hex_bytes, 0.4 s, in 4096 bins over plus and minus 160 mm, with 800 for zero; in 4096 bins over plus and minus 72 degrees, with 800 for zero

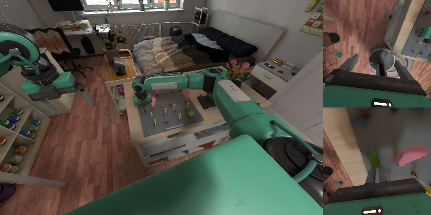R -111 572 463, 1 100 -5, 95 0 30, 11. L -328 307 264, 0 100 0, 93 0 36, 110. Base. Camera 1449, 1 76 65, 100 -1 0

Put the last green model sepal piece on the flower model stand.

80980D7E57FD7FB7FFEEB800800800800800800000800800800
